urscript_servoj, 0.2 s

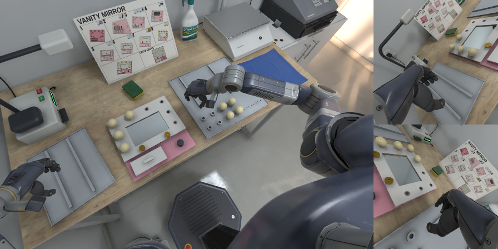R joints 56 63 -91 106 52 -61 19, 491 -139 977, 1 0 -100, 85 52 1, 31, tips 15 15 124, 15 78 125, 6 44 74, -10 40 66, -21 39 60. L joints 91 53 -60 101 72 -87 -25, 417 421 1043, 0 -1 -100, -94 34 0, 52, tips 15 -14 124, 20 -79 125, 4 -81 126, -13 -81 122, -28 -82 109. Torso joints 656. Base. Camera 153 118 1611, 37 -24 -90, -49 -87 3
servoj([0.9846, 1.0998, -1.5804, 1.8454, 0.9074, -1.0573, 0.3274]) # right
rq_move(173) # right
set_thumb([0.015, 0.015, 0.124]) # right
set_index([0.015, 0.078, 0.125]) # right
set_middle([0.006, 0.044, 0.074]) # right
set_ring([-0.010, 0.040, 0.066]) # right
set_little([-0.021, 0.039, 0.060]) # right
servoj([1.5857, 0.9334, -1.0543, 1.7569, 1.2496, -1.5152, -0.4447]) # left
rq_move(118) # left
set_thumb([0.015, -0.014, 0.124]) # left
set_index([0.020, -0.079, 0.125]) # left
set_middle([0.004, -0.081, 0.126]) # left
set_ring([-0.013, -0.081, 0.122]) # left
set_little([-0.028, -0.082, 0.109]) # left
set_torso([0.656])
set_base([0.000, 0.000, 0.0000])

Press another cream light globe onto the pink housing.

servoj([1.2132, 1.1104, -1.6283, 1.9003, 1.0192, -1.0233, 0.1517]) # right
set_thumb([0.015, 0.014, 0.124]) # right
servoj([1.5861, 0.9311, -1.0565, 1.7567, 1.2467, -1.5132, -0.4461]) # left
rq_move(119) # left
set_index([0.021, -0.080, 0.125]) # left
set_base([0.000, 0.000, -0.0002])
